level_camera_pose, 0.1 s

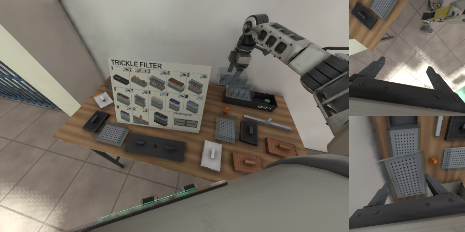R 291 357 512, 0 100 0, -12 0 -99, 89. L -433 229 40, 0 100 0, 26 0 -97, 110. Base. Head -15 54. Camera 511, 0 81 59, 100 0 0
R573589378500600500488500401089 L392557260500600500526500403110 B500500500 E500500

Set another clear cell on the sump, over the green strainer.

R586589376500600500483500402079
